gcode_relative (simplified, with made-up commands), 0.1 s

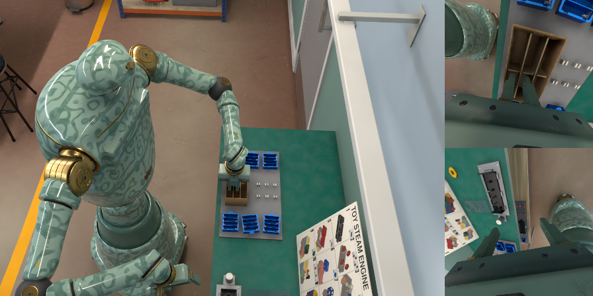R 405 -341 961, 27 22 -94, -88 -34 -33, 85. L 441 96 863, 0 0 -100, 97 24 0, 17. Base. Camera 641 -751 2234, -17 59 -79, 96 29 1

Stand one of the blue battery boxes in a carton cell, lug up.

T2 G91 G1 X0.4 Y-2.8 Z12.4 A-0.7 B-0.2 C0.0 S17.2
